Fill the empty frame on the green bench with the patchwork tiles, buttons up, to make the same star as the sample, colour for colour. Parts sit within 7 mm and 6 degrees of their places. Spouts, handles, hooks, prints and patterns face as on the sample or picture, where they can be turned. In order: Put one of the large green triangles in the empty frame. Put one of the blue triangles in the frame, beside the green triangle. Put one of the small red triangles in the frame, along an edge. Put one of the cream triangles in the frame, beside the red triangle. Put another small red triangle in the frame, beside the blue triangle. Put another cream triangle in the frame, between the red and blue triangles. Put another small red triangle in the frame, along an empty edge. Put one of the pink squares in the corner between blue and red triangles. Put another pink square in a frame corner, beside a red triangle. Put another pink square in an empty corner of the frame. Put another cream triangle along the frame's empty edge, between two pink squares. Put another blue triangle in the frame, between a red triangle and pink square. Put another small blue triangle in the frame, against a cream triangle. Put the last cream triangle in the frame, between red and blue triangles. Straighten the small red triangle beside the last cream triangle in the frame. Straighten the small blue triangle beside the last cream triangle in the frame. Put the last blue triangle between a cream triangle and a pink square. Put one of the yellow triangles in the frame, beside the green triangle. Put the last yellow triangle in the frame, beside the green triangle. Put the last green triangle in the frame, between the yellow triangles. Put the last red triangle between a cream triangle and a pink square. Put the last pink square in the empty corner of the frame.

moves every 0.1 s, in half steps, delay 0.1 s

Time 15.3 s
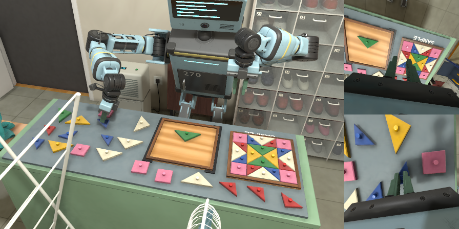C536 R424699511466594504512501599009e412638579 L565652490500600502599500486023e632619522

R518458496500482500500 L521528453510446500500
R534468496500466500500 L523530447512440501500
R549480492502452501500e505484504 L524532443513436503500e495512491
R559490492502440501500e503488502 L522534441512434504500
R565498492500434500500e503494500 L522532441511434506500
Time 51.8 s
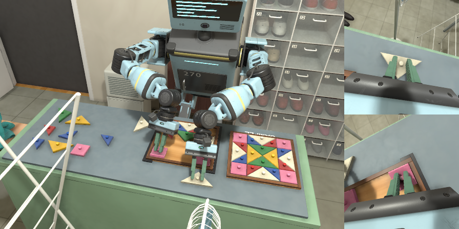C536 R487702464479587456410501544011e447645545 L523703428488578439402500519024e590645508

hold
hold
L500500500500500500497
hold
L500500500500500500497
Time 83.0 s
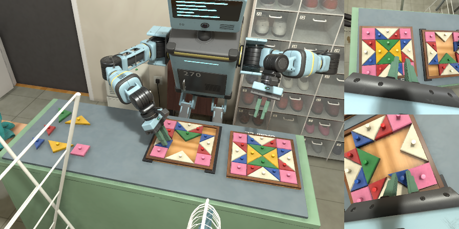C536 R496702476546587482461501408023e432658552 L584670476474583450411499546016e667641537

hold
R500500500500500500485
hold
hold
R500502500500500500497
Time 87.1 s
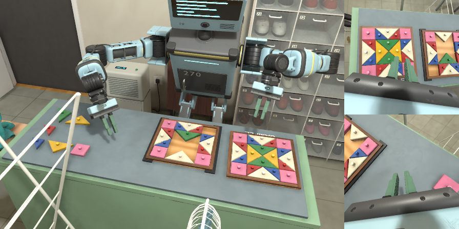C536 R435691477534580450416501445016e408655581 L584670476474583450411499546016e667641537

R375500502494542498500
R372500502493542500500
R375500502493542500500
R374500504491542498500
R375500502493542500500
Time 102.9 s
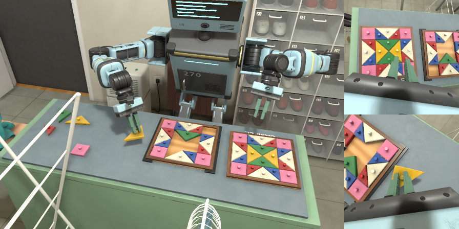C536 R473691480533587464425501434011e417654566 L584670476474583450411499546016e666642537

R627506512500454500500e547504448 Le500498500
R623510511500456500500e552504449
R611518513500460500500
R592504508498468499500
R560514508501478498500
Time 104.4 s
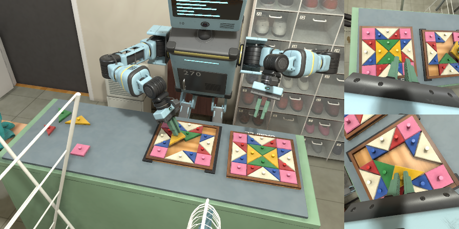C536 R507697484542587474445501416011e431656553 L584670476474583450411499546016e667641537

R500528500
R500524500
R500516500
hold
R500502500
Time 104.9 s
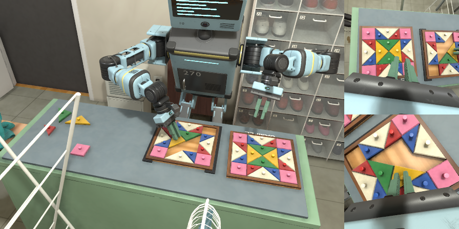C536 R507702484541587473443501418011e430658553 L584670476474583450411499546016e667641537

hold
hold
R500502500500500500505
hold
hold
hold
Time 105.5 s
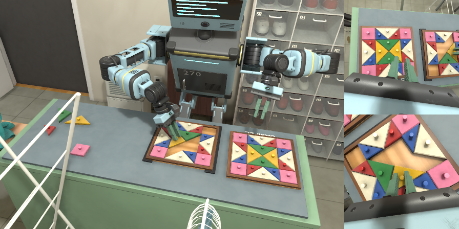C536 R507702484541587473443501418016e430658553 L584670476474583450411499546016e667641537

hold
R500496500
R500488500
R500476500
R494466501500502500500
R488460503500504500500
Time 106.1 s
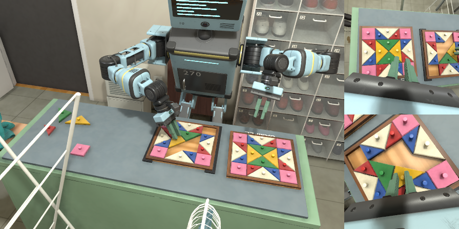C536 R507699484541587473443501418016e430656554 L584670476474583450411499546016e667641537

R468464508500508500500
R441472515500516500500
R415482522500524500500e444486553
R395492528500530500500e435492568
R386498531500532500500e436494577
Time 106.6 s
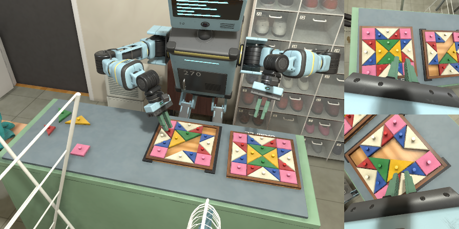C536 R492691488537587467432501427016e419653565 L584670476474583450411499546016e667641537

R382500532500532500500 Le500500500
R383502534500532500500
R383504534503532500500e452504582
R386494531500532500500e461498581
R382500532502532501500e467502576
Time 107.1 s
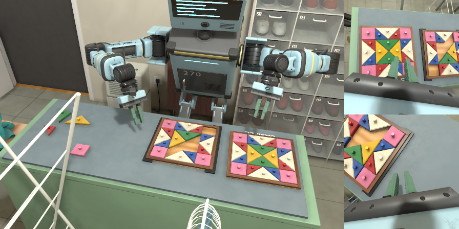C536 R461691496526587457413501450016e405654587 L584670476473583450411499546016e667641537

R382502532502532501500e473504575
R383500531500532500500e478504571
R382500532500534500500
R383504534500534500500
R383510534502532501500
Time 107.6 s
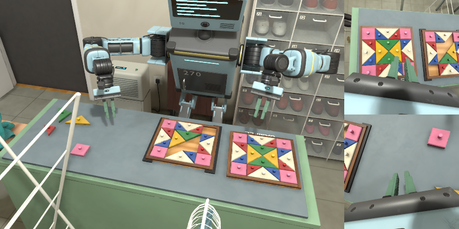C536 R429691505512587452402502479016e399655606 L584670476474583450411499546016e667641537

R382516532502532501500
R387522532499532502500
R398526530499530502500
R419524523500522500500
R446518514500514500500
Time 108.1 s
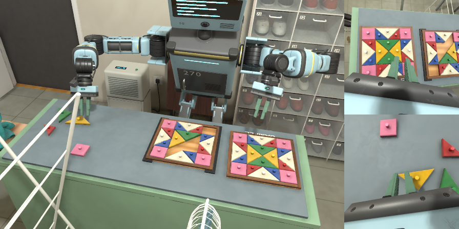C536 R400696514497587451400501507016e398658618 L584670476474583450411499546016e667641537

R470512507500508500500
R488504503502504501500
hold
hold
hold
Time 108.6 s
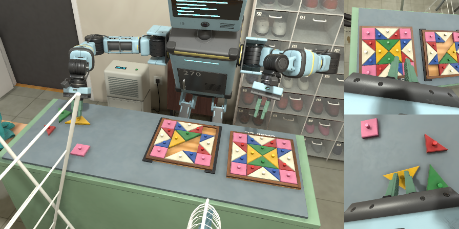C536 R394698515495587451401501513016e398658619 L584670476474583450411499546016e667641537

R504508498500500500507
R505516496
R504520498
R501518498
R500514500
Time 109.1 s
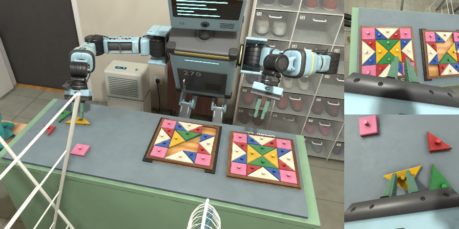C536 R395702515495587451401501513023e398659618 L584670476474583450411499546016e667641537

R500510500
R500506500
hold
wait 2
R500500500500500500486
hold
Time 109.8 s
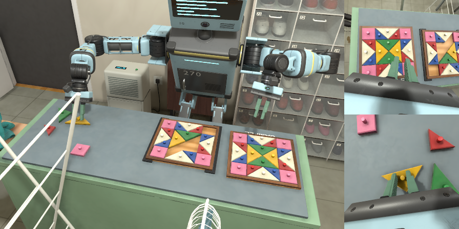C536 R395703515495587451401501513022e398659619 L584670476474583450411499546016e667641537

hold
hold
R500498500
R500496500500500500497
R500486500
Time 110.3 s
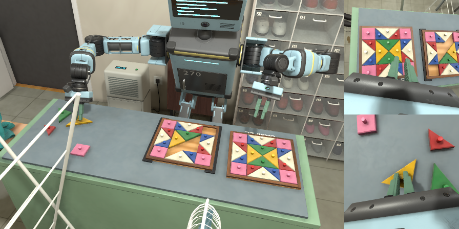C536 R395703515495587451401501513011e398659619 L584670476474583450411499546016e667641537

R500472500
R504462498500498500500
R514456495500496500500e499486494
R536458490500490500500e500486487
R562468482500482500500e497488480
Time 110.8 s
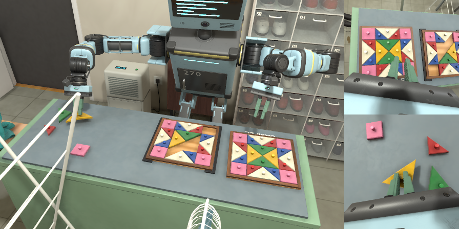C536 R399693514496587451400501509011e398657617 L584670476474582450411499546016e667640537

R590482476500472500500e503492470
R610490469500466500500e503494460
R621498467500464500500e505492448
R625500465501462498500
R624500467500462500500
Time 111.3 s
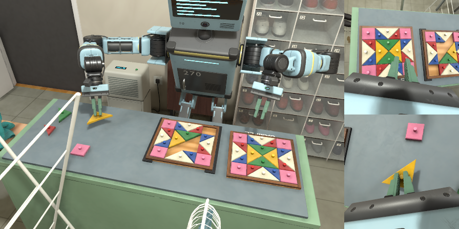C536 R427691506511587452402501479011e400655605 L584670476474583450411499546016e667641537

R624502467498462499500
R624500467498462499500
R621498467501462498500e527490422
R623500468501462498500e533486422
R624500467500462500500
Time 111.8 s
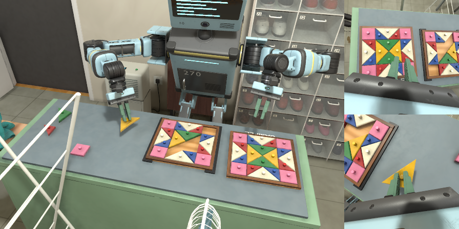C536 R460691497527587459416501446011e406653585 L584670476474583450411499546016e667641537

R624500467500462500500
R621500467500464500500
R623502468498464499500
R623502468498462499500e571496418
R623502468500462500500e578498421
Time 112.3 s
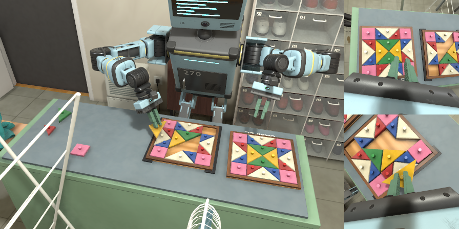C536 R494691488540587471440501420011e422653562 L584670476474583450411499546016e667641537

R621506467500464500500e585506426
R616512471500466500500e591508431
R609514473500468500500
R585510478498474499500
R557510486498482499500
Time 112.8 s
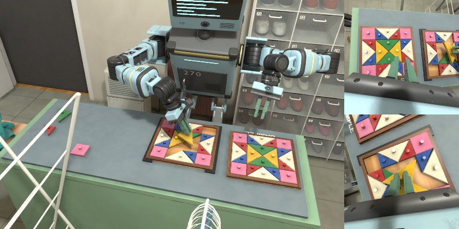C536 R523694480547587485467502406011e445655545 L584670476474583450411499546016e667641537

R529506492498490499500
hold
hold
hold
hold
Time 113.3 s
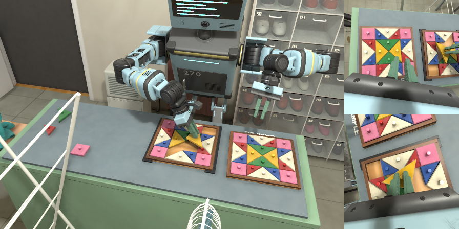C536 R527694479548587487471501404011e448656543 L584670476474583450411499546016e667641537

R500500500499508502500
R498500499499518502500
R496498499500532500500
R494498498500542500500
R497498500499538502500
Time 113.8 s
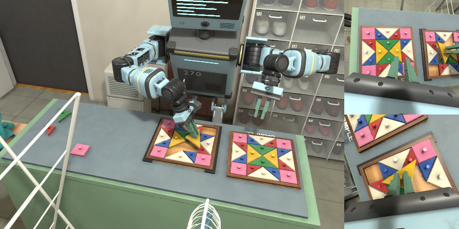C536 R526694479543587476451501413011e446653544 L584670476474583450411499546016e667641537

R497500500499524502500
R498500499500512500500
hold
hold
hold
R500512503
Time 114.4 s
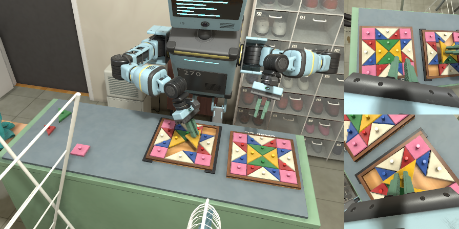C536 R525694479539587471441500419011e445652545 L584670476474583450411499546016e667641537

R500526503
R499532502
R500528500
R500522500
R502516501
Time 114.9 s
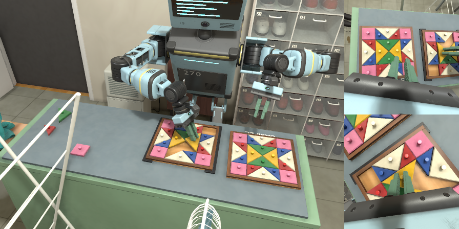C536 R525701479540587472441500419011e445655545 L584670476474583450411499546016e667641537

hold
hold
hold
R500502500500502500505
hold
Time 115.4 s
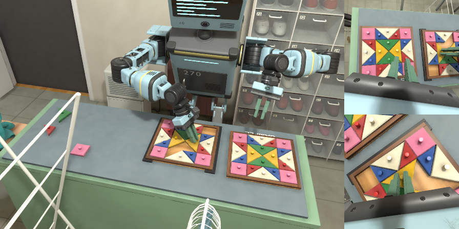C536 R526702480540587471441500419011e445656545 L584670476474583450411499546016e667641537

hold
hold
R500498500
R500496500
R500488500
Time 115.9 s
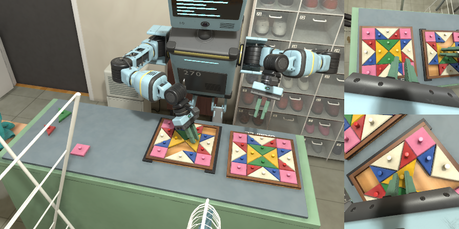C536 R526702480539587471440500420016e445656545 L584670476474583450411499546016e667641537

R500476500
R496464499
R488458503500504500500
R467462510500514500500e470470520
R438470518498526499500e451468531
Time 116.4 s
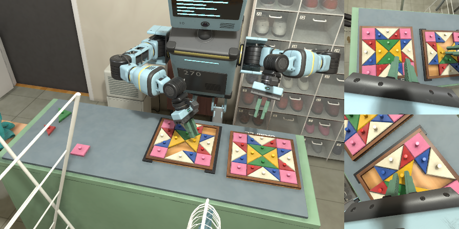C536 R522693481538587469437500422016e442651546 L584670476474583450411499546016e667641537

R412480526501536498500
R393492531501542498500
R382500535500548500500
R378500537500550500500
R379500536500550500500e431494573
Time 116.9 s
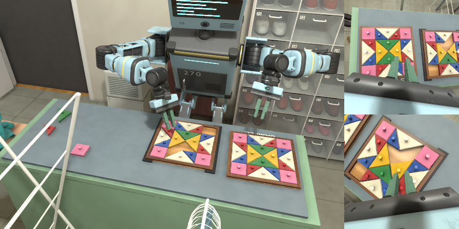C536 R494691489524587456412501453016e422647562 L584670476474583450411499546016e667641537

R379500536500548500500e441492573
R378500537500548500500e447494575
R379502538503548500500
R378498537500550500500
R378498537500550500500
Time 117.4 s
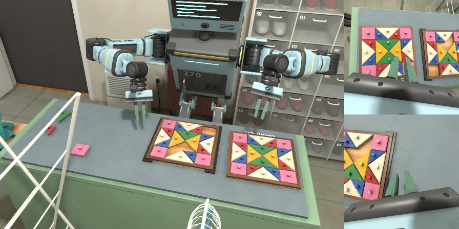C536 R462691499503587450400501497016e408647583 L584670476474583450411499546016e667641537

R379500538502550501500e468508568
R379500538502550501500e474504566
R379502538500550500500e480506563
R378504540500550500500e482516559
R377496539499548502500e487512553
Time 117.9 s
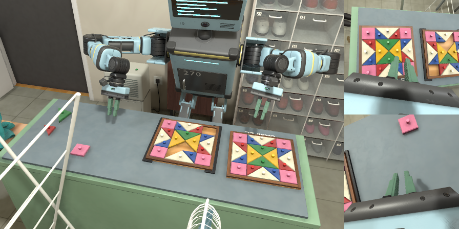C536 R429691510480587454409502542016e401650601 L584670476474583450411499546016e667641537

R378500540502548501500e489510550
R381502540502548501500e493506542
R380502541502550501500
R380506541499550502500
R380516541499550502500
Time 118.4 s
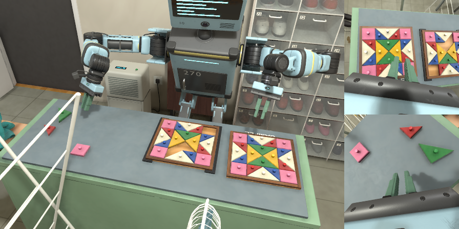C536 R397692521462587468437501578016e399653612 L584670476474583450411499546016e667641537

R387522539500546500500
R395526535502544501500
R417524529500534503500
R444518520499522502500
R471510511500512500500
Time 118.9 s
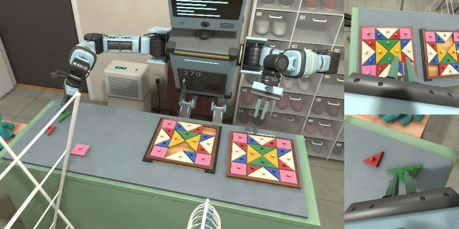C536 R372698529453587483468501595016e398656615 L584670476474583450411499546016e667641537

R489504504
hold
hold
hold
R502510497500500500507
R502518494
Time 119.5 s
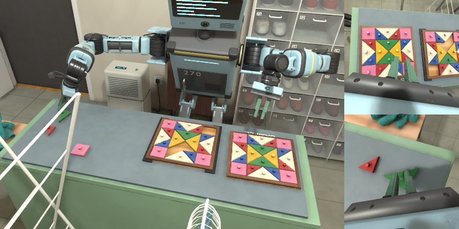C536 R371699530453587484470501595022e398656615 L584670476474583450411499546016e667641537

R502522494
R501520498
R500514500
R500510500
hold
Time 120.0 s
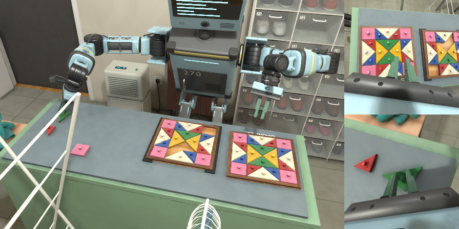C536 R371703529453587484470501595023e398657615 L584670476474583450411499546016e667641537

hold
hold
R500500500500500500486
hold
R500500500
hold
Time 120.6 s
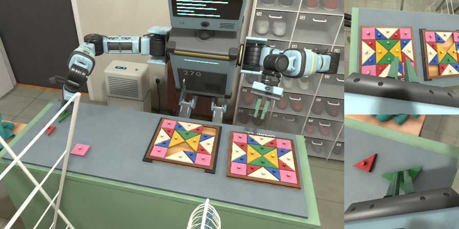C536 R371704529453587484470501595011e398657615 L584670476474583450411499546016e667641537

R500498500
R500496500500500500497
R500486500
R500472500
R504460498e500484497 Le502500501
R514456495500498500500
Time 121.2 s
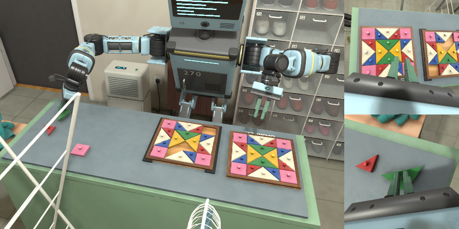C536 R371700529453587484470501595010e399655614 L584670476474583450411499546016e667641537

R534456486500494500500
R561468474500488500500
R586480463500482500500
R608490455500478500500
R616498451500476500500e509484452
